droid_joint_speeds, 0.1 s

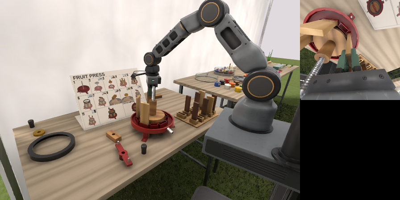R joints 1 36 96 0 48 -42, 547 -6 178, 0 0 -100, 65 -76 0, 11. Torso joints 519. Base. Camera 58 719 500, 52 -76 -38, -82 -58 3

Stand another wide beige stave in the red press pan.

[0.00, 0.02, 0.01, 0.00, -0.02, 0.00, 0.93, 0.000, 0.000, 0.000, 0.00]
